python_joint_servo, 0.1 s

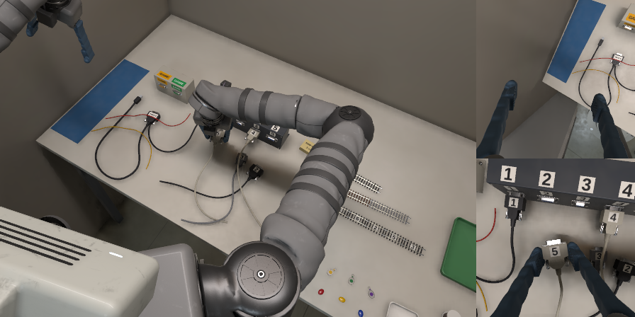R joints 83 48 -100 103 -140 88 -120, 569 -263 74, 25 -10 -96, -41 -91 -1, 40. L joints 99 3 -75 49 117 -139 65, 703 90 371, 25 28 -93, -41 -84 -36, 124. Camera -54 -178 977, 50 -12 -86, -20 -98 2
right.servo_j([1.451, 0.835, -1.749, 1.804, -2.435, 1.529, -2.103])
right.gripper.move(0.040)
left.servo_j([1.728, 0.054, -1.301, 0.861, 2.036, -2.427, 1.142])
left.gripper.move(0.124)

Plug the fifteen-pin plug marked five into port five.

right.servo_j([1.569, 0.906, -1.739, 1.879, -2.388, 1.660, -2.112])
right.gripper.move(0.000)
left.servo_j([1.728, 0.054, -1.301, 0.862, 2.036, -2.427, 1.143])
